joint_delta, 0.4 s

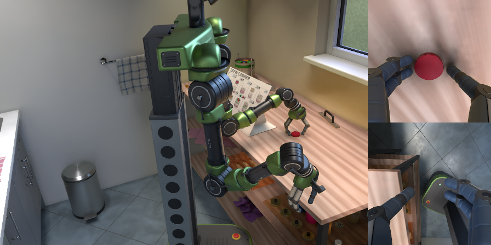R joints 31 -3 135 37 -108 135, 395 -337 901, -1 -1 -100, -83 -56 1, 48, tips 0 -33 146, 12 32 146, -12 32 147. L joints 24 0 112 18 -77 154, 491 365 797, -1 -1 -100, 100 -7 -1, 55, tips 0 36 145, 12 -35 147, -12 -35 147. Torso joints 559. Base. Camera 158 -1345 1762, -14 88 -45, 99 11 -9

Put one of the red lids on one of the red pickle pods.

R500500500500500500501t500500500i500500500m500500500 L501500499503499495486t500492500i500507500m500508500 B500500500
